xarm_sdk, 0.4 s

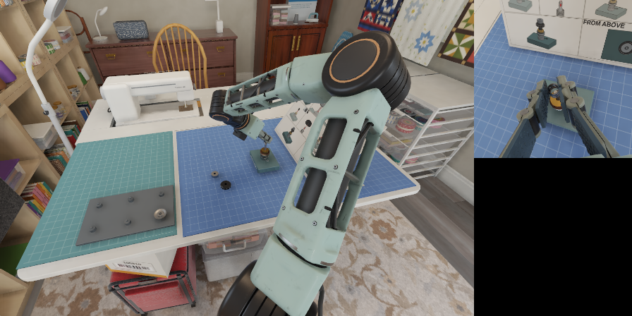R 453 -398 133, 7 -70 -71, -99 -11 1, 16. Base. Camera -13 84 616, 60 -45 -66, -60 -80 0
arm.set_servo_cartesian([453.2, -398.1, 133.1, 179.4, -44.4, -83.2])
arm.set_gripper_position(99)
base.move(0.0, 0.0, 0.0)

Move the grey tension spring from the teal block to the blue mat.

arm.set_servo_cartesian([477.0, -344.5, 132.7, 179.5, -44.5, -83.2])
arm.set_gripper_position(58)
base.move(0.0, -0.1, 0.0)
